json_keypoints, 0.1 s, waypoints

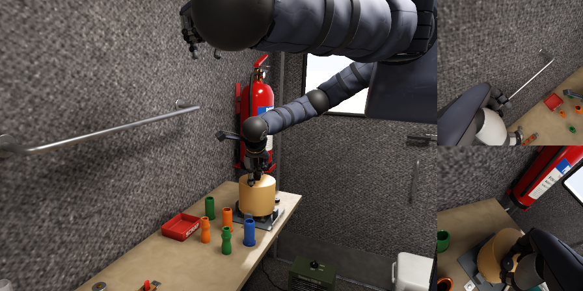R 458 15 914, 0 0 -100, 43 -90 0, 12, tips 15 27 125, 15 65 125, 7 43 74, -10 40 65, -21 39 59. L 426 281 1314, 0 0 -100, -100 0 0, 29, tips 15 -17 125, 15 -77 126, 6 -44 74, -10 -40 66, -21 -39 60. Base. Camera -20 852 1305, 57 -78 -27, -81 -58 -2
{"right": {"points": [457.8, 15.3, 1033.6, 451.2, 29.9, 913.6, 464.9, 1.0, 913.6], "thumb": [14.5, 27.2, 124.8], "index": [15.2, 65.3, 125.4], "middle": [6.7, 43.3, 73.6], "ring": [-9.9, 40.4, 65.1], "little": [-21.4, 38.8, 58.8]}, "left": {"points": [426.4, 281.1, 1434.0, 401.9, 281.0, 1314.1, 450.7, 281.0, 1314.0], "thumb": [15.1, -16.7, 124.6], "index": [15.0, -77.4, 125.6], "middle": [6.2, -43.6, 74.1], "ring": [-9.8, -40.0, 66.1], "little": [-21.4, -39.0, 59.6]}, "base": [0.0, 0.0, 0.000]}

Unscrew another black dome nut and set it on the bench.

{"right": {"points": [458.9, 15.8, 1034.3, 450.7, 21.4, 914.3, 467.4, 10.4, 914.3], "thumb": [16.5, 43.2, 119.8], "index": [17.3, 51.0, 121.2], "middle": [6.8, 43.3, 69.3], "ring": [-9.9, 40.4, 60.9], "little": [-20.4, 39.8, 55.8]}, "left": {"points": [426.8, 281.4, 1433.2, 402.1, 281.4, 1313.2, 451.2, 281.4, 1313.2], "thumb": [14.6, -16.5, 125.0], "index": [14.6, -77.2, 125.7], "middle": [6.2, -44.3, 74.2], "ring": [-9.8, -40.0, 66.2], "little": [-20.7, -39.1, 59.7]}, "base": [0.3, 0.0, 0.000]}
